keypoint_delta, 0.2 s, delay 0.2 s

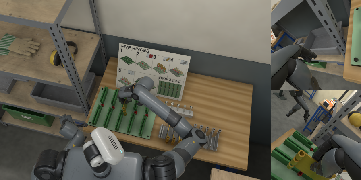R -98 1375 727, -3 100 0, -97 -3 25, 0, tips 16 41 123, 24 54 125, 6 54 124, -14 43 57. L -409 1481 626, 0 100 0, 48 0 -88, 96, tips 17 13 122, 29 -106 123, 6 -107 125, -18 -107 121. Base. Camera 1537, -3 86 50, 100 3 0

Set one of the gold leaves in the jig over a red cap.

R418499552496500503496499503t504527488i499485493m500488494r500500500 L500500500500500499500500499 B500500500
